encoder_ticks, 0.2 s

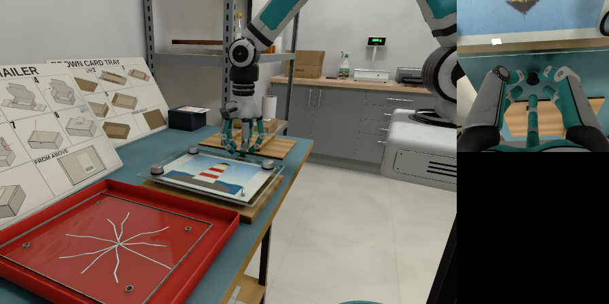R joints -11 24 117 0 40 64, 517 88 48, 0 -1 -100, 60 -80 0, 40, tips 0 -28 146, 27 -8 147, 16 22 147, -16 23 147, -27 -9 147. Torso joints 662. Base. Camera 168 779 315, 46 -82 -34, -87 -50 3
1924,2317,3375,2044,2502,2779,40,0,-28,146,27,-8,147,16,22,147,-16,23,147,-27,-9,147,662,0,0,2048

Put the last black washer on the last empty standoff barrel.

1924,2342,3380,2044,2470,2779,40,0,-27,147,26,-8,147,17,23,146,-16,24,146,-27,-9,147,662,0,0,2048
